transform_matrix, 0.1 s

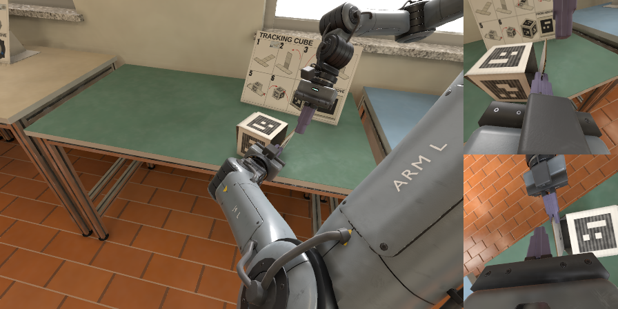R 342 18 159, -7 49 -87, 99 14 0, 0. L 376 63 84, 22 -93 -28, -95 -14 -29, 2. Base. Camera 92 550 535, 52 -55 -65, -70 -71 4
right matrix: -0.121 0.990 -0.066 0.342 0.859 0.138 0.494 0.018 0.498 0.003 -0.867 0.159; gripper: 0.000
left matrix: -0.231 -0.947 0.223 0.376 -0.328 -0.140 -0.934 0.063 0.916 -0.289 -0.279 0.084; gripper: 0.002
base: 0.000 0.000 0.000

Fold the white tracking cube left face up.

right matrix: -0.121 0.990 -0.067 0.342 0.859 0.138 0.494 0.018 0.498 0.002 -0.867 0.159
left matrix: -0.198 -0.957 0.213 0.380 -0.324 -0.141 -0.935 0.062 0.925 -0.254 -0.282 0.086; gripper: 0.000
